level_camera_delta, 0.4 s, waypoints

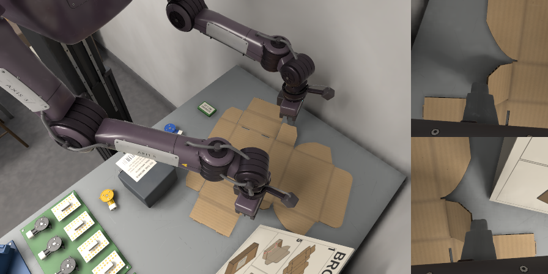R 117 697 223, 15 98 -9, -47 -1 -88, 0. L 260 697 500, 16 98 -8, -46 0 -89, 0. Base. Camera 749, -1 84 54, 100 2 0

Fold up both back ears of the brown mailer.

R520490540501500500501 L480490460499501500501 B500500500
